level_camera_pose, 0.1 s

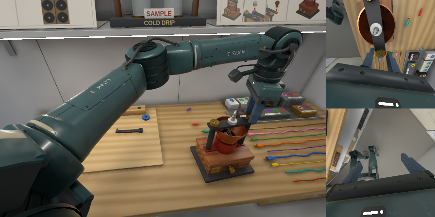R 394 175 -43, 0 100 0, 82 0 -57, 110. L 268 290 374, 2 100 1, 18 -2 98, 34. Base. Head 35 35. Camera 1255, 0 58 82, 100 0 0
R599544239500600500582500443110 L567573344502600501518498598034 B500500500 E500500

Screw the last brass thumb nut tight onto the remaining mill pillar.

L567573344503600501537498593000
